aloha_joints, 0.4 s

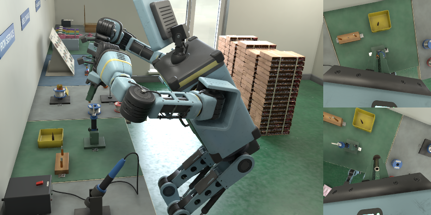R joints 145 38 -79 107 -80 98 -140, 500 -145 273, 29 8 -95, 50 -86 8, 11. L joints 132 27 -72 105 -94 97 53, 523 66 227, 34 -14 -93, -42 -91 -2, 8. Torso joints 323. Base. Camera 567 1409 728, -23 -90 -37, -97 23 6
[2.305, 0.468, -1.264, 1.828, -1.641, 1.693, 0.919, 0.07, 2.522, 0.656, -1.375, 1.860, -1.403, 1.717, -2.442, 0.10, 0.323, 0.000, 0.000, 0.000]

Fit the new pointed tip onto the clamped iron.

[2.301, 0.423, -1.269, 1.864, -1.641, 1.694, 0.988, 0.00, 2.522, 0.656, -1.375, 1.860, -1.403, 1.717, -2.442, 0.00, 0.323, 0.000, 0.000, 0.000]
